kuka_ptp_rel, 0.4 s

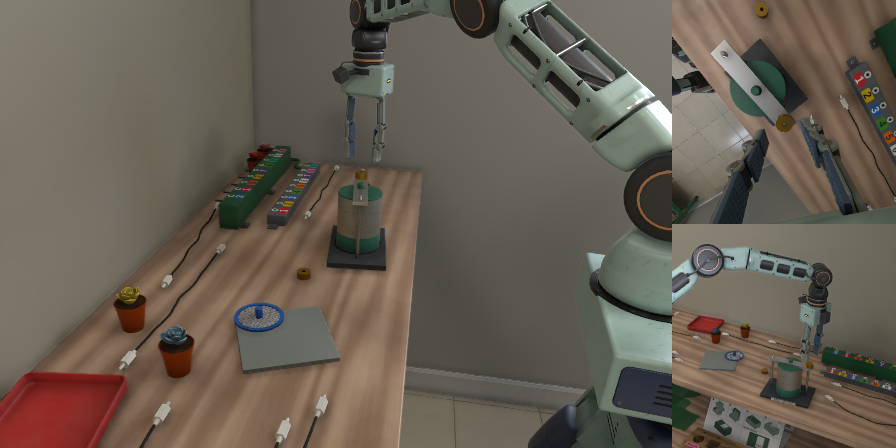R joints 26 50 -30 56 23 79 52, 522 -402 1056, 0 1 -100, 98 -21 0, 49. Torso joints 395. Base. Camera 267 733 1391, 24 -88 -40, -96 -28 3

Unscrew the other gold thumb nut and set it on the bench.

PTP_REL {A1 -0.42, A2 1.13, A3 0.39, A4 3.10, A5 0.52, A6 -4.00, A7 0.13}
